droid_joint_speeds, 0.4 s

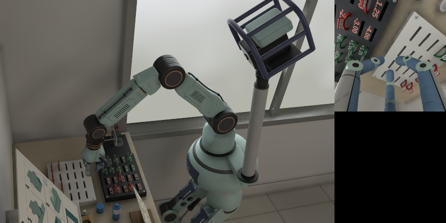R joints -4 32 93 -9 45 10, 525 17 98, 3 -10 -99, 100 1 3, 27, tips 0 -22 147, 18 10 147, -19 10 147. Torso joints 260. Base. Camera 751 1260 1383, -31 -74 -60, -95 30 12

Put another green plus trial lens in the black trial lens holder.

[-0.20, 0.55, -1.09, -0.10, 0.63, 0.18, 0.81, 0.000, 0.000, 0.000, 0.000, 0.000, 0.000, 0.000, 0.000, 0.000, 0.000, 0.000, 0.000, 0.000]
